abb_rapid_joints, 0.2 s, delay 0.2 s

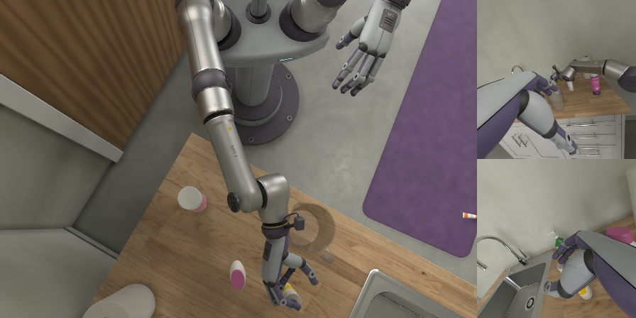R joints -13 63 29 133 -22 -76, 858 -27 177, 69 62 -38, 67 -74 1, 51, tips 16 18 137, 26 85 138, 5 85 139, -11 31 88. L joints -40 -18 123 -30 30 40, 361 116 291, 21 -43 -88, -91 23 -33, 106, tips 17 12 136, 28 -115 137, 5 -116 138, -18 -116 134. Camera 688 -160 1054, -18 2 -98, 12 99 0
T_ROB_R: MoveAbsJ [-13.2,63.3,28.7,133.2,-22.2,-75.6], vmax, fine, tool0;
T_ROB_R: g_MoveTo 51.1;
T_ROB_R: Set_thumb [16.5,17.6,137.0];
T_ROB_R: Set_index [25.6,85.1,137.7];
T_ROB_R: Set_middle [5.5,85.3,139.0];
T_ROB_R: Set_ring [-10.9,30.7,87.8];
T_ROB_L: MoveAbsJ [-39.8,-18.4,123.1,-29.8,29.8,39.9], vmax, fine, tool0;
T_ROB_L: g_MoveTo 105.6;
T_ROB_L: Set_thumb [16.5,12.1,135.8];
T_ROB_L: Set_index [28.4,-114.9,137.3];
T_ROB_L: Set_middle [5.5,-115.6,137.8];
T_ROB_L: Set_ring [-17.6,-116.1,133.8];

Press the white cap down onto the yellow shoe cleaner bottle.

T_ROB_R: MoveAbsJ [-14.8,54.7,37.6,132.0,-23.9,-73.1], vmax, fine, tool0;
T_ROB_R: g_MoveTo 51.6;
T_ROB_R: Set_thumb [16.4,17.7,137.1];
T_ROB_R: Set_index [25.8,84.5,137.7];
T_ROB_R: Set_middle [5.5,85.9,138.3];
T_ROB_R: Set_ring [-10.9,30.3,87.3];
